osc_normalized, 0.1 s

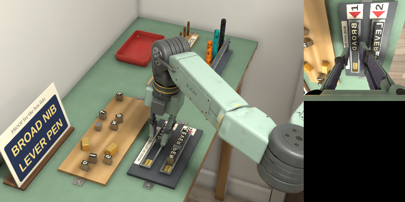R 631 -47 853, 8 -4 -100, -87 49 -9, 23. Base. Camera 753 871 1685, -9 -78 -62, -99 10 1

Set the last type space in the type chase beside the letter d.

[0.058, -0.030, 0.039, 0.016, 0.009, -0.131, 0.61, 0.000, 0.000, 0.000]
